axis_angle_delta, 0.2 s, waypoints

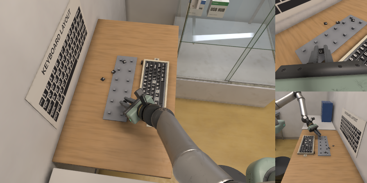R 620 -258 904, 67 -49 -55, -59 -81 0, 15. Base. Camera 514 109 1652, 7 -49 -87, -99 -13 -1

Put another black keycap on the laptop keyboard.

position: -2.1 -0.9 0.1; rotation: 0.00 0.00 -1.00 9.5; gripper: 0.0
base: 0.0 0.0 0.0
